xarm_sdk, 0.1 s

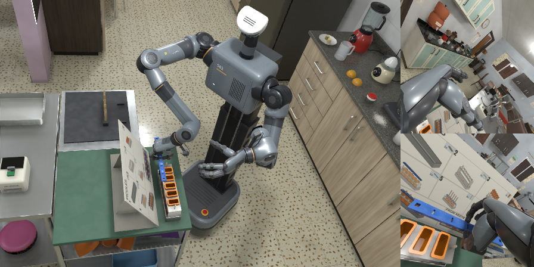R 503 -42 1030, 2 -2 -100, 66 -75 2, 8, tips 17 28 108, 25 61 109, 6 45 64, -14 43 56. L 556 217 1363, 34 -93 -16, -92 -36 14, 96, tips 17 13 122, 29 -106 123, 6 -107 125, -18 -107 121. Base. Camera 1258 572 2351, -58 -33 -75, -65 74 17
right.set_servo_cartesian([503.0, -42.0, 1030.0, 178.7, -0.1, 41.2])
right.set_gripper_position(72)
right.move_thumb(17.4, 28.5, 107.5)
right.move_index(25.2, 61.0, 109.2)
right.move_middle(5.6, 45.1, 63.8)
right.move_ring(-13.6, 43.1, 56.1)
left.set_servo_cartesian([555.7, 216.9, 1363.5, 138.7, -77.8, -27.8])
left.set_gripper_position(850)
left.move_thumb(16.8, 12.6, 122.0)
left.move_index(29.1, -106.0, 123.5)
left.move_middle(5.6, -106.9, 124.6)
left.move_ring(-18.0, -107.0, 121.0)
base.move(0.0, 0.0, 0.0)

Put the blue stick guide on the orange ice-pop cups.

right.set_servo_cartesian([519.9, 9.1, 1028.1, 178.7, -0.4, 41.4])
right.set_gripper_position(0)
right.move_thumb(18.0, 33.7, 105.0)
right.move_index(24.2, 52.7, 104.9)
right.move_middle(5.6, 45.1, 63.7)
right.move_ring(-13.5, 43.1, 56.0)
left.set_servo_cartesian([555.4, 217.0, 1363.4, 138.5, -77.9, -27.7])
base.move(0.1, -0.1, 0.0)
